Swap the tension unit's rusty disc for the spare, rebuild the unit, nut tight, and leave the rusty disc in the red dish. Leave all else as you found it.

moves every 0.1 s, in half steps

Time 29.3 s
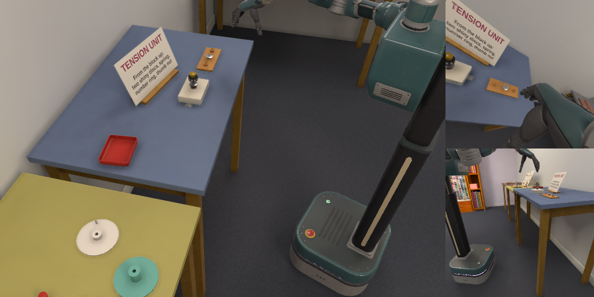C546 R525683591500600500417500555096t515488623i521606624m504606625r487607622l472604602e617664609

R501498497
hold
Ri501500500r500489501l500498501
Ri502500500m501500500r500458494l502476507
Rm502500500r502436467l506446496
Rm502500500r503448447l507438468
Ri501500500r502475456l504461454
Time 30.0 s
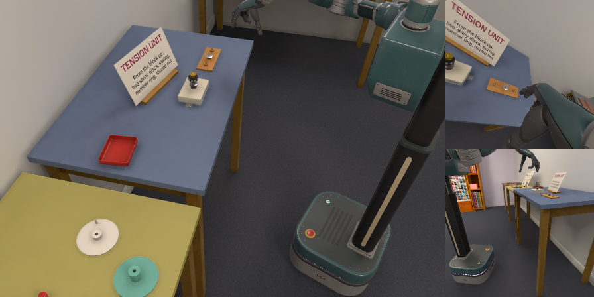C546 R525683591500600500417500555096t515488623i523605624m505606625r488551604l476564606e617664609

Rr501496478l502488462
hold
Ri500498501r500501495l501500494
R512502497500504500500t500506501i500491501m500494500
R532506498500510500500t500511501i500486501m500488500
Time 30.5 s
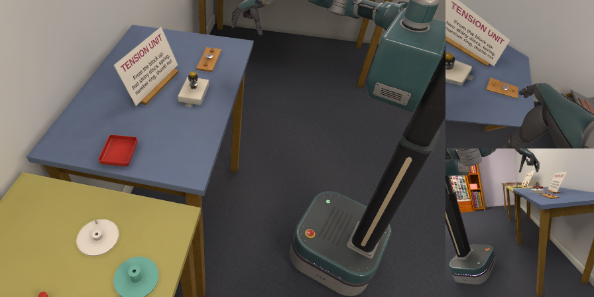C546 R526683591500600500417500556096t515489623i524602625m506605625r490540567l479539560e617665610

R556514502500520500500t500512501i500488500m500488500
R578524502500526500500t500506500i500497499m500490500
R582532500500528500500t500505500i500499500
R571538500499526498500t500505500i500497500m500498500r500500499
R547538499501522497500t500512501i500494501m500496500r500500497l500501498
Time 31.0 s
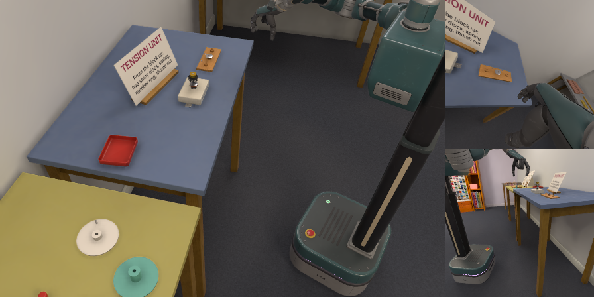C546 R543689592499600500430499572074t515502624i523591625m506591625r490540566l479539560e628670614

R523532498501516497500t500501500i500499500m500499500r500500499l500501500
R507522497i500502500l500500501
R503510497500502500500m500502500r500500501
Rr500500501
R501498497
